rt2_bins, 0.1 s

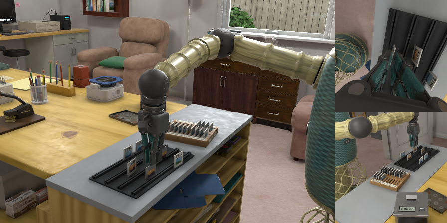R 600 303 78, 0 0 -100, 99 -16 0, 10. Camera 123 1116 550, 44 -84 -32, -88 -48 3

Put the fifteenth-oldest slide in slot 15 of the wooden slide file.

0 129 128 124 128 128 130 232
